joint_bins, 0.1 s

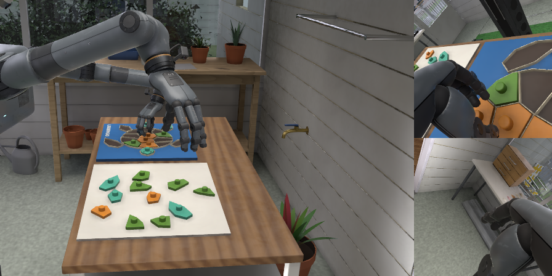R joints 92 60 -57 38 -124 85 -141, 739 -431 1230, 0 0 -100, 69 -72 0, 96, tips 17 -13 122, 29 106 123, 6 107 125, -18 107 121. L joints 24 72 -24 64 108 -105 -122, 437 536 874, -1 -2 -100, 40 92 -2, 39, tips 17 -19 123, 26 -74 125, 6 -74 124, -13 -41 64. Torso joints 677. Base. Camera 870 -1326 1560, -8 93 -35, 99 10 4

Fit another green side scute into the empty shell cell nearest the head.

128 128 128 128 128 128 128 255 128 128 128 128 128 128 128 128 128 128 128 128 118 132 134 147 135 142 150 103 128 128 128 128 128 128 128 128 128 128 128 128 128 128 128 128
